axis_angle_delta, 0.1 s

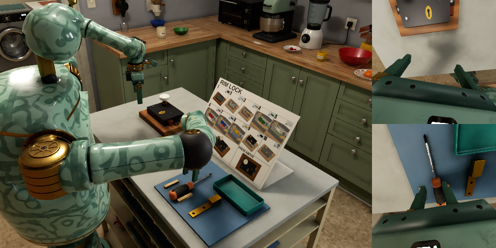R 434 15 66, -6 -2 -100, 44 -90 -1, 39. L 317 444 192, 0 0 -100, 0 -100 0, 110. Base. Camera 188 -811 797, 23 82 -52, 96 -27 0

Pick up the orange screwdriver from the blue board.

right position: 0.2 -0.2 -0.1; rotation: -0.03 -0.22 -0.98 0.1
left position: 0.0 0.0 0.0
base: 0.0 0.0 0.0
